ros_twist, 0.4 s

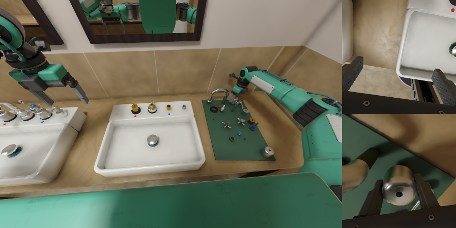R 705 -507 58, 0 0 -100, 58 -82 0, 47. L 446 332 351, 0 1 -100, 0 -100 -1, 110. Base. Camera 132 -6 628, 63 -5 -77, -8 -100 0

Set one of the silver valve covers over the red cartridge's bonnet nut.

right_twist: {linear: {x: 0.000, y: 0.002, z: 0.012}, angular: {x: 0.00, y: 0.00, z: 0.00}}
right_gripper: {position: 0.038}
left_twist: {linear: {x: 0.000, y: 0.000, z: 0.000}, angular: {x: 0.00, y: 0.00, z: 0.00}}
left_gripper: {position: 0.110}
cmd_vel: {linear: {x: 0.000, y: 0.000}, angular: {z: 0.000}}
